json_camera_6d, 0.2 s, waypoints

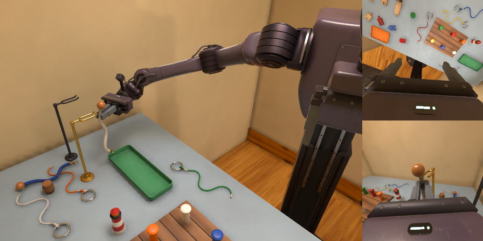R -286 -19 947, -42 51 -75, -91 -23 35, 11. L 256 40 401, 0 83 56, -89 -25 37, 110. Base. Camera 1537, 0 -83 -56
{"right": {"position": [-0.286, -0.019, 0.947], "rotation": [-0.004, -0.827, -0.562, -0.907, -0.234, 0.351], "gripper": 0.011}, "left": {"position": [0.256, 0.040, 0.401], "rotation": [-0.449, 0.503, -0.739, -0.894, -0.248, 0.374], "gripper": 0.110}, "base": [0.000, 0.000, 0.000]}

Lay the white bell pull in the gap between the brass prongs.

{"right": {"position": [-0.298, -0.012, 0.938], "rotation": [-0.004, -0.827, -0.563, -0.905, -0.236, 0.353], "gripper": 0.000}, "left": {"position": [0.257, 0.040, 0.401], "rotation": [-0.449, 0.503, -0.738, -0.894, -0.249, 0.373], "gripper": 0.110}, "base": [0.000, 0.000, 0.000]}
